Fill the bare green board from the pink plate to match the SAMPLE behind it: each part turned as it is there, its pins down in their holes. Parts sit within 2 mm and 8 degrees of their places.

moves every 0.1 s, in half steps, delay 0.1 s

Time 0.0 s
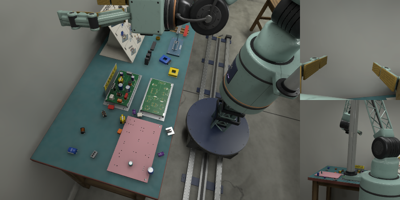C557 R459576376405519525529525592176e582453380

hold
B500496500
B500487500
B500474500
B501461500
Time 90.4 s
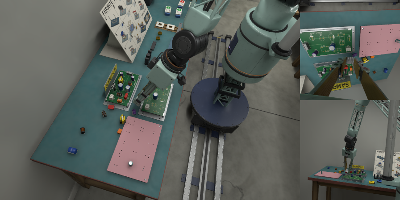C557 R503671367460591496459478412033e574485400

R504496476478482476500
R502496478482484478500
R502498478484484478500
R504500476486480476500
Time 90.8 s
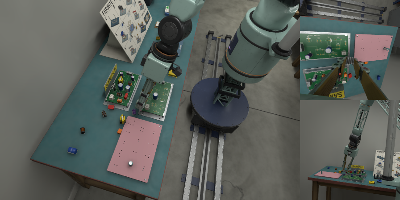C557 R505670362475594478466470411033e568484409

R500498468486476474500
R502502466490472472500
R504504466494472472500
R504504466498470476500
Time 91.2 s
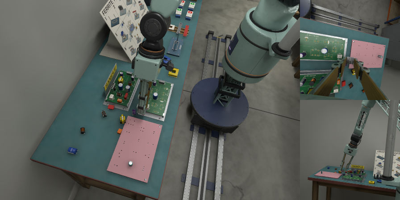C557 R506671356496595469475469408033e561488413

R506508466502470478500
R504508466506470480500
R506510466510468482500
R506510466514468486500
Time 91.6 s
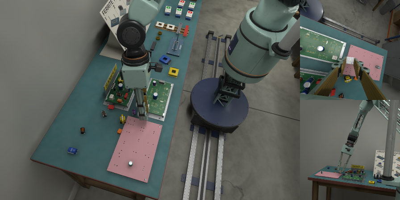C557 R507672350518594472490474404033e554498409

R506512466518470488500
R508514468522472492500
R508516468522474494500
R506516472520478496500
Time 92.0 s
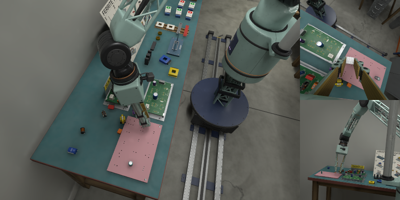C557 R508673343531594490510486401033e551510398

R504516478518482498500
R506518486514488500500
R504520490508492500500
R502518496
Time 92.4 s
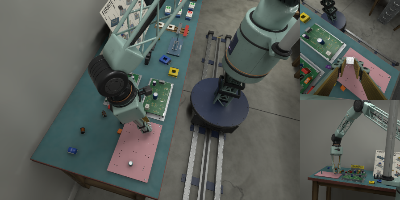C557 R509677338534594506522499403033e552521387

R500516498
R500510500
R500508500
R500504500
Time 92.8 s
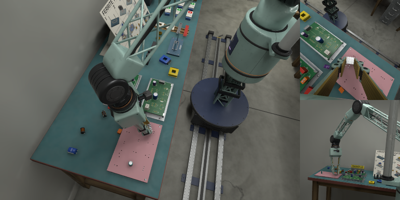C557 R510680338534594508524500403033e551524386

hold
hold
R500502500500500500513
hold
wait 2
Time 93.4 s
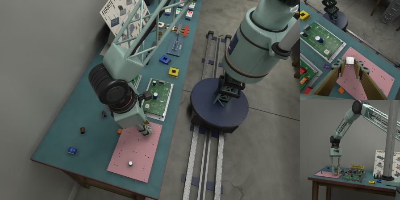C557 R509680338534594508524500403034e551524386

hold
hold
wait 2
R500486500500500502514
R500472500496502504500
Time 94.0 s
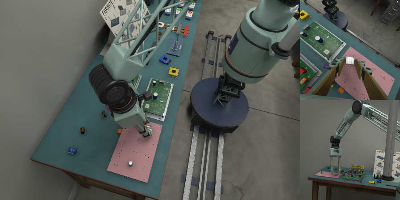C557 R509680338534594508524500403046e551524386

R502468502488506514500
R504476504480510522500
R508484506478514526500
R506486504478514530500
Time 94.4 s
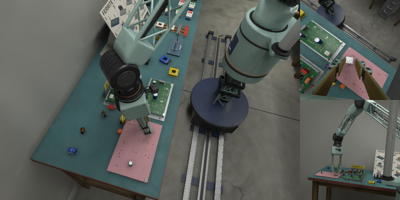C557 R510675338524597498520493402046e555513390

R506490504480512530500
R506490504482512532500
R506494504484512534500
R508496502488510534500
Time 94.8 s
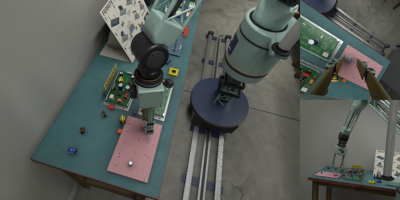C557 R511674339502599483513483402060e564497396

R508496502491508536500
R506498500493506536500
R508500500495506538500
R506502500497506538500
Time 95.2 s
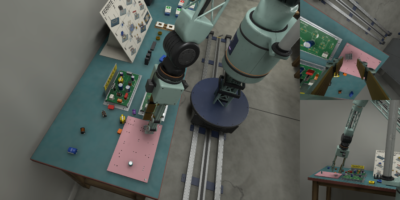C557 R513673339476594476513479403060e573489395

R508508504499504538500
R508508506501502540500
R506506500503500540500
R506506498505500540500
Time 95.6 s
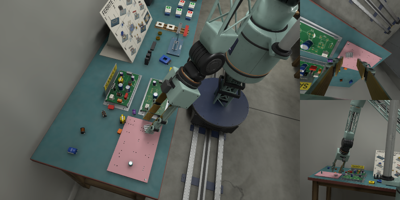C557 R514673340452584475516481403060e579489388

R504510498507500540500
R506510496507500540500
R506512496509500540500
R506512496509500540500
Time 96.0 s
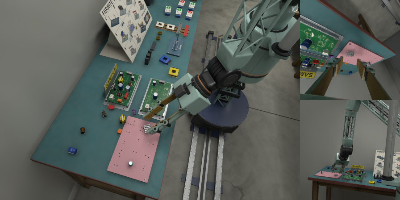C557 R515674340432569477521489403060e584498375

R504514496508500534500
R502514496506500526500
R502512496504500518500
R500508498502500512500
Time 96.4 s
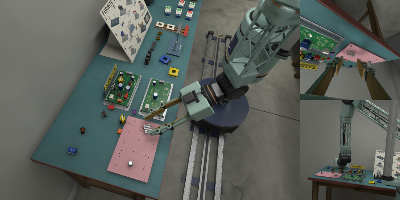C557 R516676339419555479523498403060e587510362

R500506498
R500504498
hold
hold
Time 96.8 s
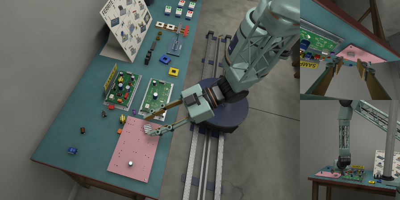C557 R516677339417552480523500403060e587515358

hold
R500510500
R500518500
R498522500
R500516500
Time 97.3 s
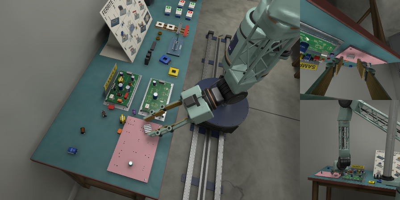C557 R516680339417553480523500403060e587517357

R500510500500498500500
R500508498
hold
R500502500
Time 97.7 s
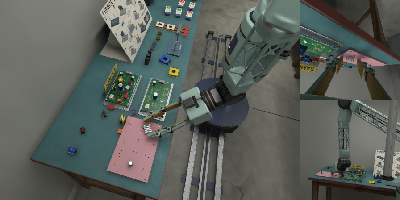C557 R516682339417552479524500403060e586520356

R500500502500500500460
R500500500500500500460
R500500500500500500460
R500500500500500500460
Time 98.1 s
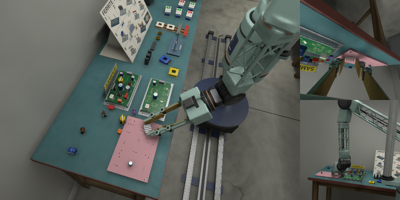C557 R516682339417552479524500403038e586520356

R500500500500500500466
hold
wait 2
R500484502
R500468504498502496500
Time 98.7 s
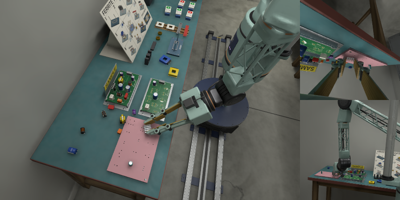C557 R516682339417552479524500403033e586520356

R498460514496506484500
R496462524492510470500
R494468530489510462500
R494474532489510458500
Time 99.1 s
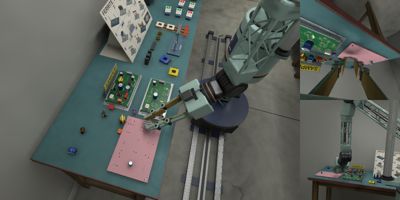C557 R515674342423561481519493402033e586508364

R494482532491510458500
R494486534491510458500
R494488534491510460500
R492490534491510458500
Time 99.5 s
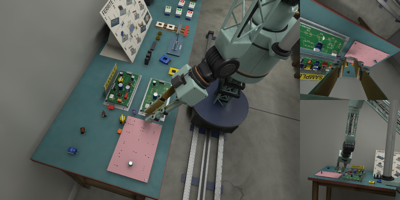C557 R514671349440578482508483402033e583492382

R492490534493510458500
R490492534493508458500
R490494534493508458500
R490496534493508460500
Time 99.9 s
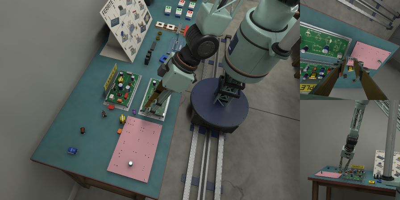C557 R513669356462591481496478403033e578483397

R490498534495508460500
R490498532497508460500
R490502534499506458500
R488502534497506458500
